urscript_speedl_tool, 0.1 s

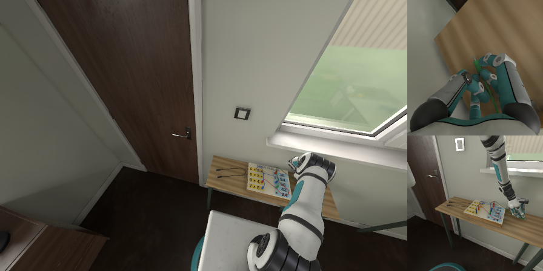R 763 981 417, 61 76 -20, -73 64 24, 27, tips 0 28 100, 24 -8 146, 11 15 146, -11 15 146, -23 -8 146. Base. Camera 1016, 0 74 67, 100 0 0

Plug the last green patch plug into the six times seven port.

speedl(in_tool([-0.006, 0.018, 0.027, 0.00, 0.00, 0.00]), a=5)
rq_move(212)
set_thumb([0.000, 0.000, 0.000])
set_index([0.000, 0.000, 0.000])
set_middle([0.000, 0.000, 0.000])
set_ring([0.000, 0.000, 0.000])
set_little([0.000, 0.000, 0.000])
set_base([0.000, 0.000, 0.00])
